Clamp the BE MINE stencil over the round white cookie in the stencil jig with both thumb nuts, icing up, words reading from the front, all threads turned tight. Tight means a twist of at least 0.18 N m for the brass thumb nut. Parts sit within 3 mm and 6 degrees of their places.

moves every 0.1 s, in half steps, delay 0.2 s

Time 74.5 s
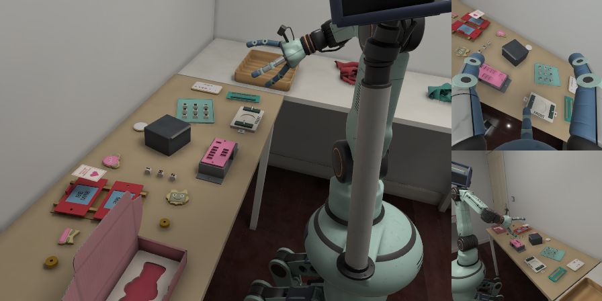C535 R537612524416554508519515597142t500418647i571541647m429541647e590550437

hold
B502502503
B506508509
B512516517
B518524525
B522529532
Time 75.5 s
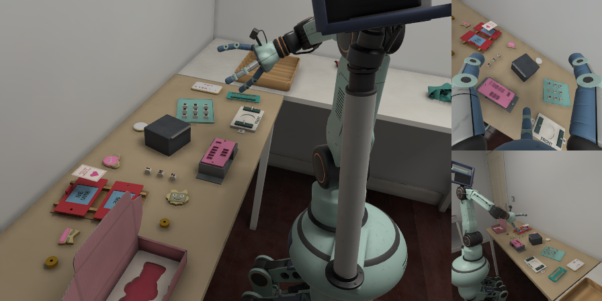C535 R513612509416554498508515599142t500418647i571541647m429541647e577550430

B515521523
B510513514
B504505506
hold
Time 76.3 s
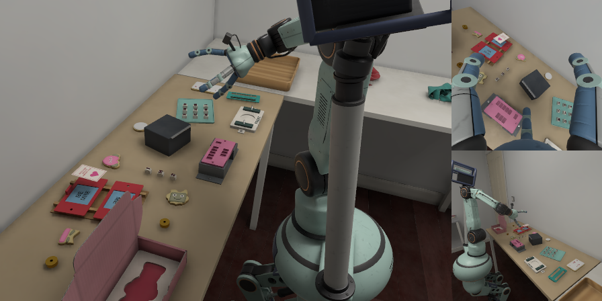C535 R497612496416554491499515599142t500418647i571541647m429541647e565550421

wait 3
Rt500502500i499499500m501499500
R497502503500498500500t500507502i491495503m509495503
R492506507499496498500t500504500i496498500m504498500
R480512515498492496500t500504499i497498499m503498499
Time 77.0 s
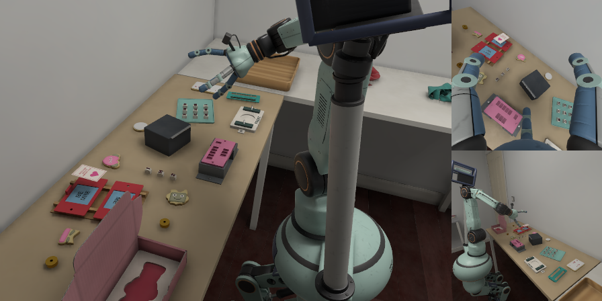C535 R497612496416554491499515599142t500419647i571541647m429541647e565550421

R469518524498486494500t500502499i499500498m501500498
R458524535497480493500t500503499i498499499m502499499
R448530543499476492500t500509500i496498500m504498500
R440536548506470489500t500504500i496497500m504497500
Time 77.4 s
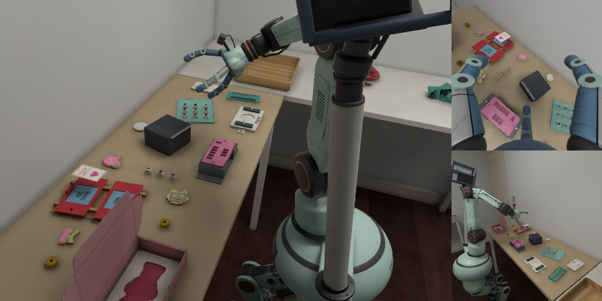C535 R493615499419556485493516598134t500424647i565537647m435537647e563550429

R431542552514462488500t500508500i491495500m509495500
R426546556524456484500t500501501i494497501m506497501
R421550560533448480500t500511502i484491502m516491502
R420552559539444480500t500505500i496498500m504498500
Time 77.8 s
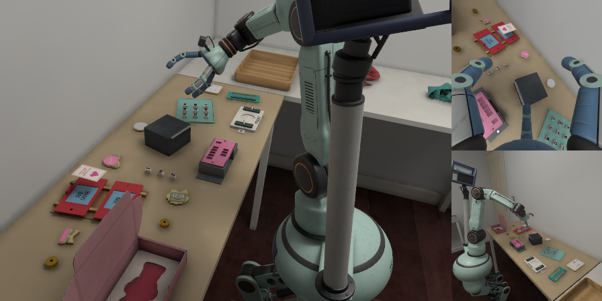C535 R480623508429564470472514595122t500431647i560534647m440534647e555552452

R418556558545440479500t500507499i494496499m506496499
R420556557548442480500t500505499i500500499m500500499
R421558556550442479500t500507499i493496499m507496499
R426560552548446480500t500508500i496498500m504498500
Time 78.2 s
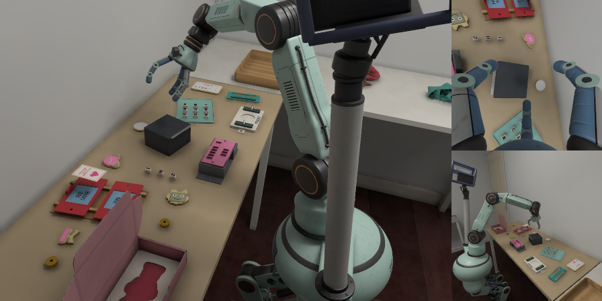C535 R463635521455582465435497576102t500439647i550529647m450529647e539564473

R431560548545452479500t500509500i492495500m508495500
R439558542540458481500t500508500i496497500m504497500
R448560536535464481500t500507500i491495500m509495500
R458562530528472484500t500504500i496498500m504498500
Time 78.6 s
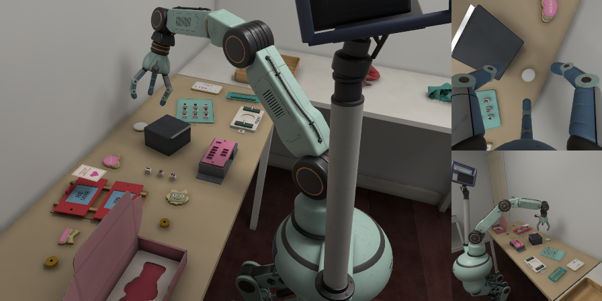C535 R448648533481597483409489540088t500448647i545526647m455526647e522581482

R468564522520478485500t500505500i496498500m504498500
R484574513508488488500t500506499i493496499m507496499
R493580505501496491500t500514497i482490495m518490495
R499558503498500494500t500505499i493496499m507496499
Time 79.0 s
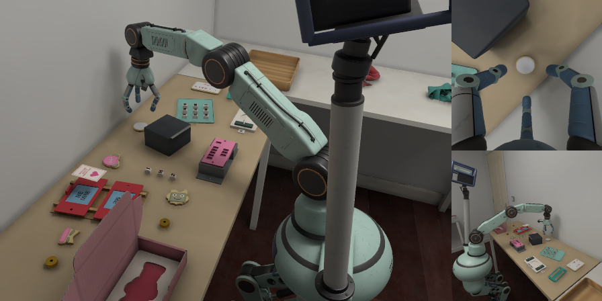C535 R439662540495600501401495516073t500455647i539522647m461522647e510598485

R500528500t500497501i504502501m496502501
hold
hold
hold
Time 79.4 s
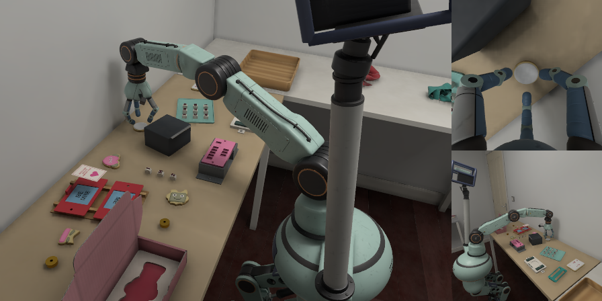C535 R438675540500600500401500514054t500463646i529517645m471517645e506606487

hold
R501506502
R500514504
R500526504
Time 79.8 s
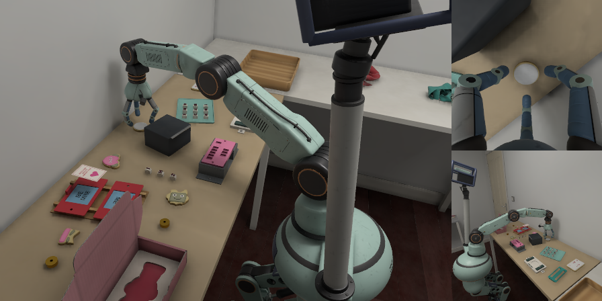C535 R438675540500600500401500515067t500458647i536521647m464521647e506605487

R499534503
R501530502
R500520500
R500508500
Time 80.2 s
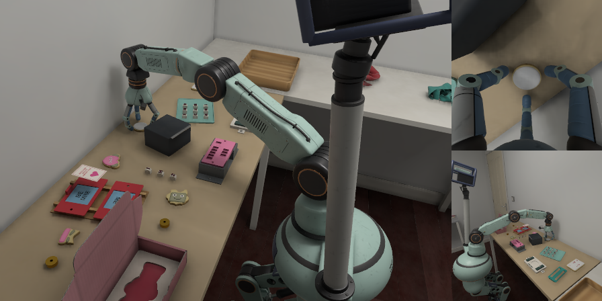C535 R438681541500600500401500515067t500458647i536521647m464521647e506607488

hold
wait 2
R500500500t500505500i496498500m504498500
hold
Rt500505500i495497500m505498500
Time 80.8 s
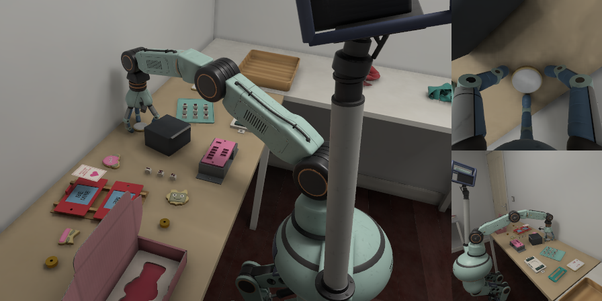C535 R438682541500600500401500515067t500458647i536521647m464521647e506608488

Rt500505500i495497500m505498500
Rt500505500i495497500m504498500
Rt500505500i495497500m504497500
Rt500506500i498499500m504497500
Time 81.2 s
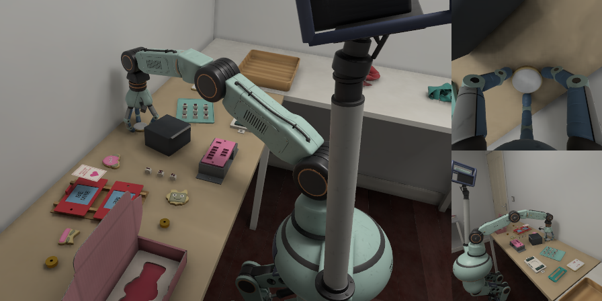C535 R438682541500600500401500515055t500465647i531518647m469518647e506608488

Rt500503499i496498499m504497499
Rt500503498i495497498m505497498
hold
Rt500503499m504498499
Ri496498499
hold
R500498500
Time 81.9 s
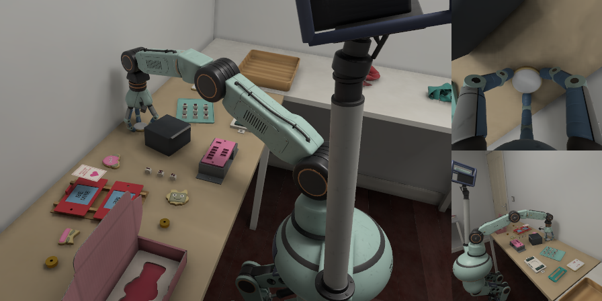C535 R438682541500600500401500515051t500467646i529516646m470517646e506608488

R500494500
R503488501
R511466506
R526444511500502500500
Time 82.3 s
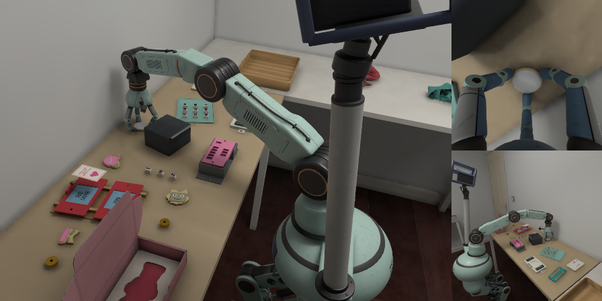C535 R438682541500600500401500515051t500467646i529517646m470517647e506608488

R552436522500504500500
R576438532500504500500
R593446537500504500500
R600458539499504498500
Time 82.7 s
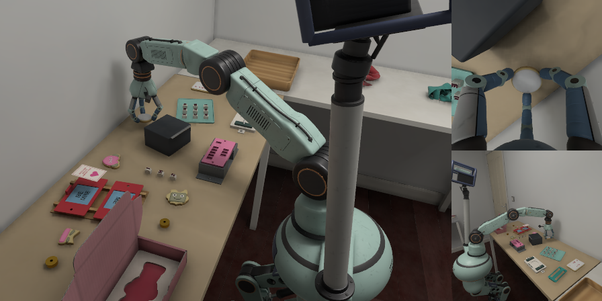C535 R444672544500600500401500516051t500467646i528517646m471517647e510600488

R604468537499504498500
R608476536499504498500
R609480533500504500500
R608486531500504500500
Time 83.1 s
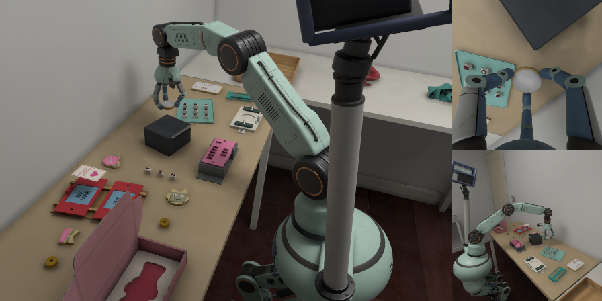C535 R465662552500600500402500519051t500467646i528517646m471517647e522586488

R612490530499504498500
R613494527499504498500
R612500525502504499500
R612504521501506497500
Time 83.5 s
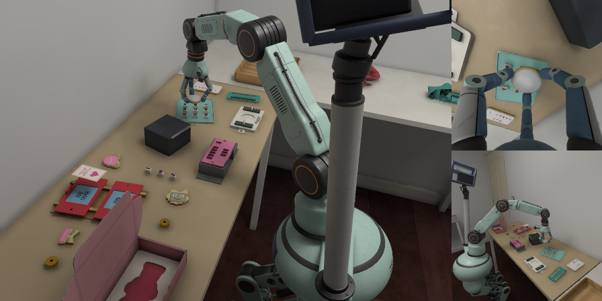C535 R489659559499600500402499522051t500467646i528517646m471517647e533576487

R612508519499506498500i497497499
R611516517500504500500
R610526515500504500500
R604534511499506498500
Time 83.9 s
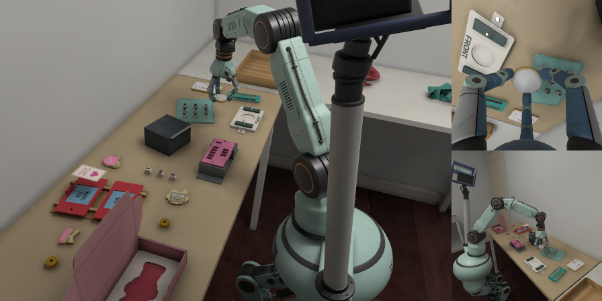C535 R513659564499600500403499525051t500467646i528517646m471517647e543571487

R579542509
R554546506501502497500
R529534501
R511518500
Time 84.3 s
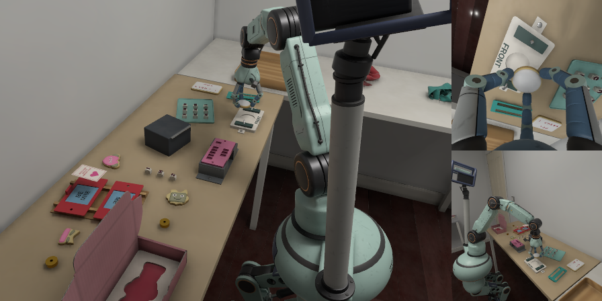C535 R535667567499600499404499528050t500467646i529516646m471517646e550569489

hold
hold
hold
R499504498
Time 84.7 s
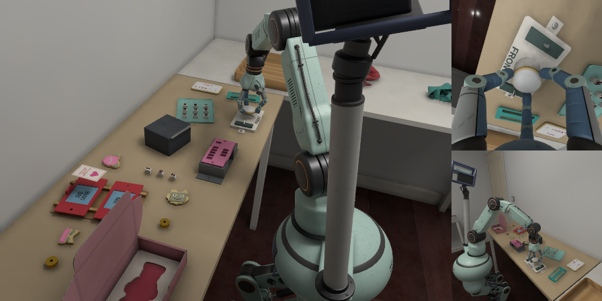C535 R539672568500600500404500529050t500467646i529516646m471517646e551570491

R499512498
R499520498
R499526498
R499526498
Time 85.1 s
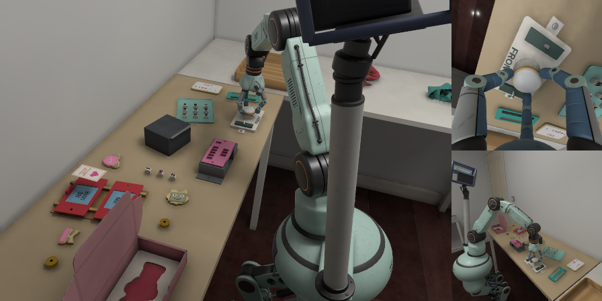C535 R539673567500600500404500529050t500467646i529516646m471517646e551570491

R500522500m503497499
R500514500
R500510500i498498499m502498499
Rt500501500i499499500m501500500
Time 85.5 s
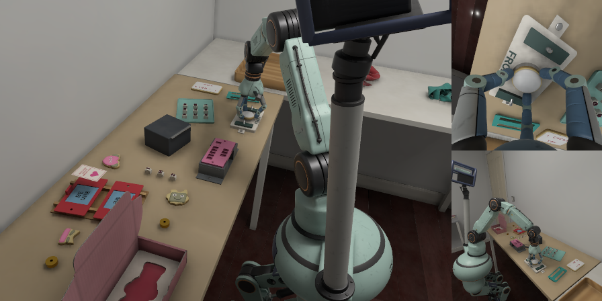C535 R538678567500600500404500529050t500467646i529516646m471517646e550572493

Rt500499500i501501500m499501500
Rt500496500i503502500m497502500
Rt500494500i505503500m495503500
Rt500493500i506504500m494503500
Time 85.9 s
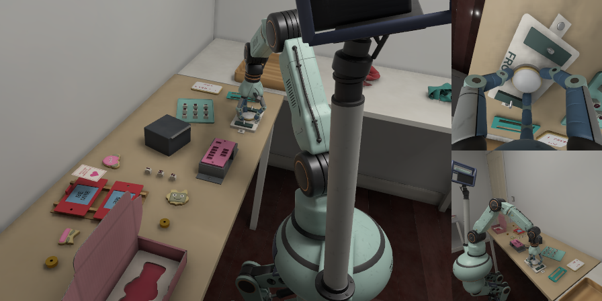C535 R538679567500600500404500529052t500466647i529516646m470517646e550572493

Rt500494500i506504500m494503500
Rt500496500i505503500
Rt500499500m496502500
Rm498501500
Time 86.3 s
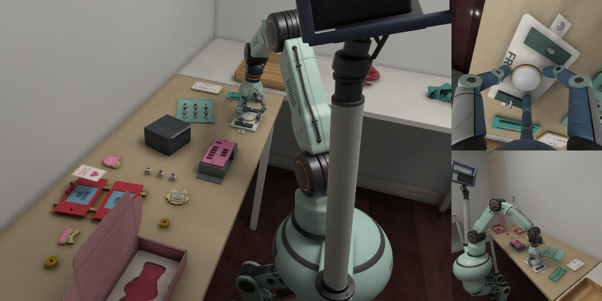C535 R538679567500600500404500529065t500459646i534520646m465520646e550572493

Rt500504500i495498500m504497500
Ri495497500m505497500
hold
Ri495497499m504498499
R503496501i496498500m501499500
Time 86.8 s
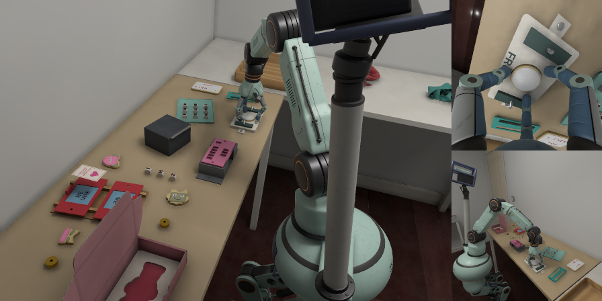C535 R538679567500600500404500529062t500462646i535520646m467519646e550572493

R503482501t500499500i497499500m499500500
R500448500501500502500t500498500i502501500m497502501
R494418496503500503500t500499500i502501500
R466408481517496504500
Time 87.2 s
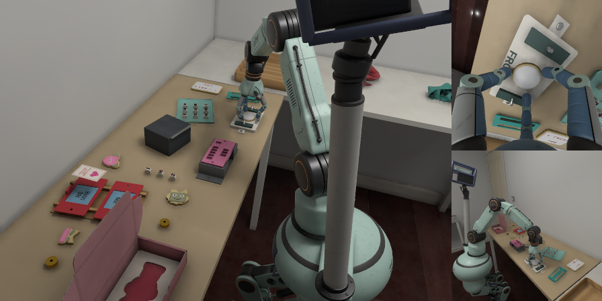C535 R539676567500600500404500529059t500462646i532519646m468518646e550572493

R434412465533492506500m501500500
R402438445550490512500t500505499i493496499m508496498
R384466433560490519500t500504500i497498500m503498500
R378482425558488526500t500508499i490494498m510494498
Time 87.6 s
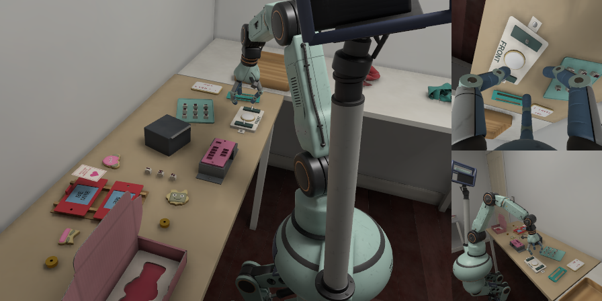C535 R528657562495598518403491524062t500461646i534519646m466519647e551562478

R380488424552486531500t500502501i499499501m500500501
R379490420541484537500t500506499i492496498m508496498
R380494419529484538500t500499501i502501501m498501501
R387496419516484534500t500500501i501501501
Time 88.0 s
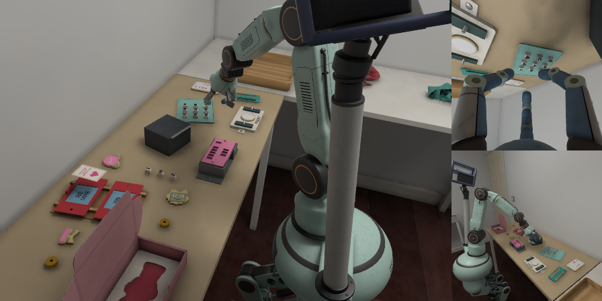C535 R502653547473580554407465506047t500467646i527515646m473516646e553553453

R391496419507482532500t500499501i502501502m498501502
R389498414500482530500t500502500i498499500m502498500
R387500408492480527500i499499500m501500500
R387500404488480522500t500504499i496498499m503498499
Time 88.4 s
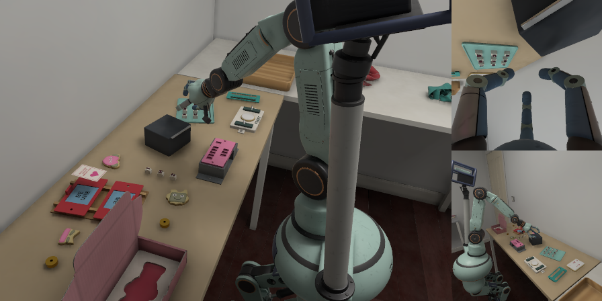C535 R478651530448564557419443490048t500468647i527516647m473516647e554552447

R388500401482482518500t500501500i499500500m501500500
R393502397477482512500t500503499i497498499m503498499
R393502392474482504500t500507498i491495497m509495497
R398502393475486497500t500503499i496497499m504498499
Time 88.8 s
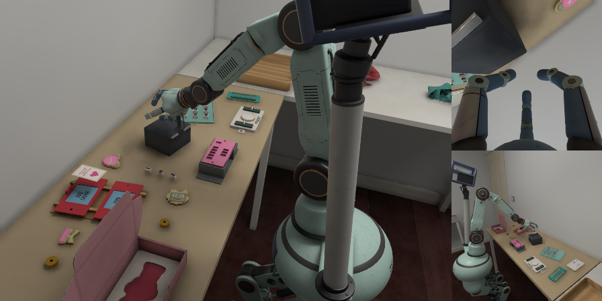C535 R455651509432560543430430487042t500471646i525514646m475515646e550553448

R406504398475488491500t500509497i488493495m511493495
R416506400476490484500t500500501i500500501m500500501
R425504406480494478500t500504500i495497499m505497499
R431504411483496475500t500496503i507504504m494504504
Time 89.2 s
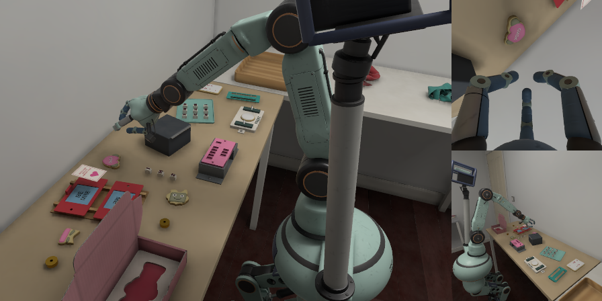C535 R435651486432569525428431494024t500478644i516509643m483510643e544555448

R430506408484500466500t500499501i502501502m498501502
R423508397485502454500t500498501i505503502m496502502
R425508397490506450500t500502500i498499500m501499500
R438510407495510450500t500506498i493496497m507496497
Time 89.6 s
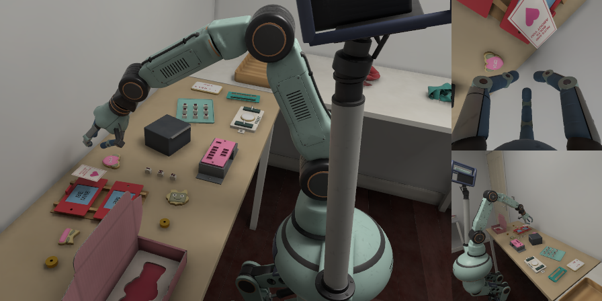C535 R420652466450585515414449500030t500476646i519511646m481511646e532560446

R450510421500514452500t500502499i497498499m503499499
R459512437503516460500t500507497i491495496m509495496
R471516456504516468500t500498501i504502502m497502502
R483520475505514474500t500498502m496502502
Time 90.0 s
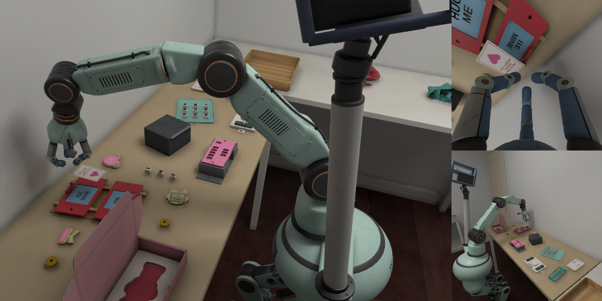C535 R408654447485597516402483509021t500480645i515509645m485509644e507579440

R493538488501508482500
R497566497501500491500
R499566503
R500542504500498500500
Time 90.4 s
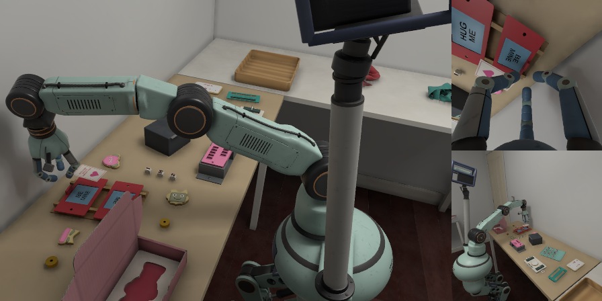C535 R405661441503598519401499517026t500478647i518510646m482510646e491603434

R499516503
hold
hold
hold
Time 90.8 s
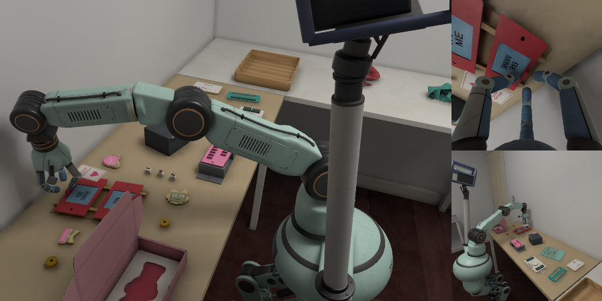C535 R405670441503598519401500516027t500478647i519511646m481511646e490605434

hold
R500506504
R499514509
R500526515
R501534517500502500500t500506500i496498500m503498500
R502530514
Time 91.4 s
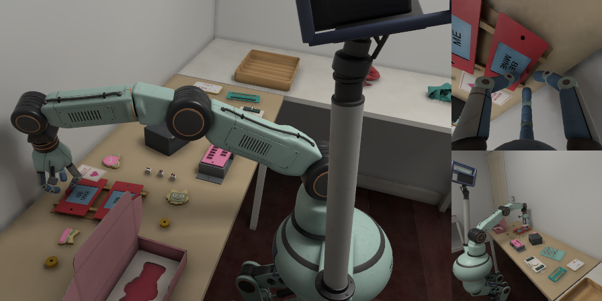C535 R405671442503598519401500516027t500478647i519511646m481511646e490605435

R501520508t500506500i496498500m504498500
R502508504t500506500i496498500m504498500
Rt500505500i496498500m504498500
R500500500t500506500i496498500m504498500
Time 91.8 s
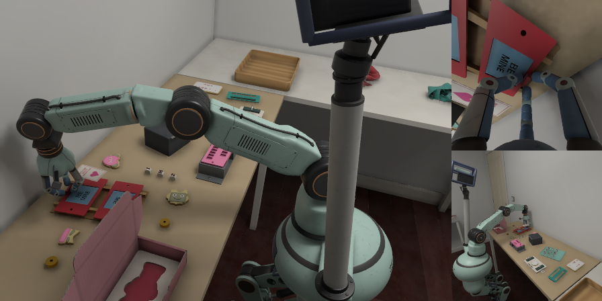C535 R405677445503598519401500516019t500484647i516509647m484509646e490606436

Rt500501499i495497500m501499500
Rt500510494i488493493m511493493
Rt500520488i477486483m522486484
Rt500528482i472482474m530482475
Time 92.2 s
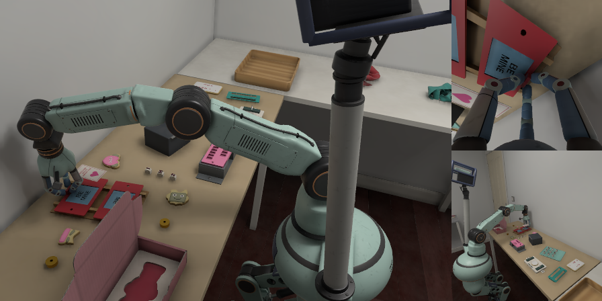C535 R405677445503598519401500516012t500488648i512508647m487508647e490605436

Ri478482479m523483480
Ri479482480m521482481
Rt500525483i477482478m523483479
hold
R500498500
R498494496
R497484486
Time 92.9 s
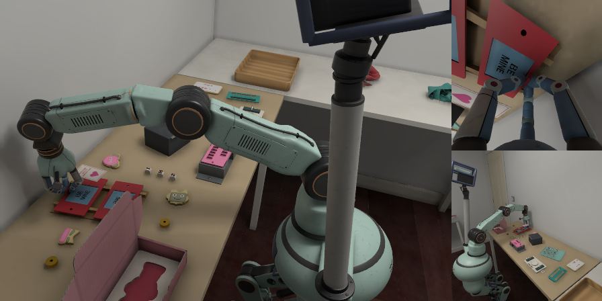C535 R405677445503598519401500516002t500490646i505507643m494507643e490606436

R496476474
R493476457
R492484443
R492490432
